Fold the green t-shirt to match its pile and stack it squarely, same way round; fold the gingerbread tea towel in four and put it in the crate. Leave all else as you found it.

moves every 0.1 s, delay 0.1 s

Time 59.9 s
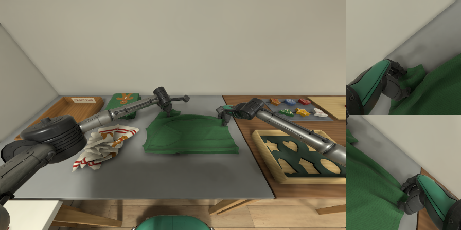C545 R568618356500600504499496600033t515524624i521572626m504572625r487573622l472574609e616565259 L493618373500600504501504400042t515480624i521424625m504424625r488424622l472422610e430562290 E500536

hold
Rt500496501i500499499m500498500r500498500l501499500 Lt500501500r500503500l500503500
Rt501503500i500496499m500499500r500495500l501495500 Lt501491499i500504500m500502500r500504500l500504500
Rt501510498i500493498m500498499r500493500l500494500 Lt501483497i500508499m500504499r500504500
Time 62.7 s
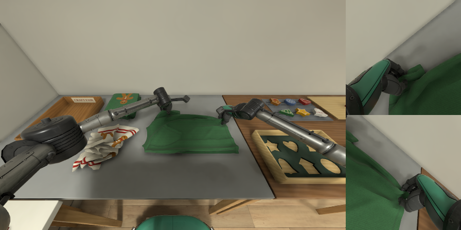C545 R568619356500600504499496600014t515534623i521563625m504563625r487563622l472565609e616565259 L493619373500600504501504400002t517456620i521440623m504438624r488438622l473436610e430562290 E500536

Rt501509498i500496498m500498499l500496500 Li500506499m500503500l500502500
Rt502516495i500491497m500495498r500496500l500496500 Lt500496499i500505499r500502500l500502500
Rt502515495 Lt500495499i500506499m500502500r500502500l500502500
Lt500493498m500502500r500502500l500502500
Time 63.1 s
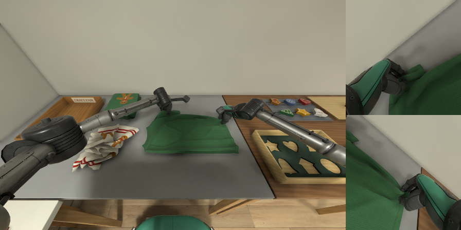C545 R568619356500600504499496600002t516542621i521558624m504560624r487559622l472561609e616565259 L493618373500600504501504400000t516456621i521441624m504441624r488441622l473439610e430562290 E500536

Rt501510496i500494498m500497499r500498500l500499500 Lt500492497i499507498m500502499r500502500l500502500
Rt501511496l500499500 Lt501490496i499508497m500503499r500502500l500502500
Ri500493498l500499500 Lr500502500
Rm501496499l500499500
Rr500499500l500499500 Ll500501500
Rl500499500 Lt501490496i500509497
Rt501512496i499492498m500496499 Lm500502499
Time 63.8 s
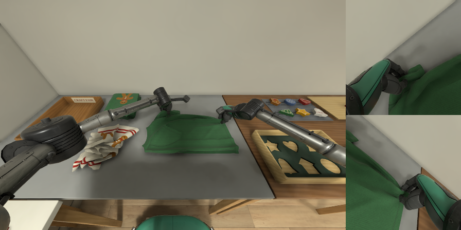C545 R568619356500600504499496600001t516542622i521558625m504559624r487556621l472558609e616565259 L493618373500600504501504400000t516456621i521442624m504443624r488445622l472443610e430562290 E500536

hold
Rt501512495r500499500l500499500
Rt501513495i499491497m500495499r500498500l500498500
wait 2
R500502500i500490497m500495498 L499500500
R501501500t501514494 L499497499
R501499499500500500500 L498492499500500500500r500501500
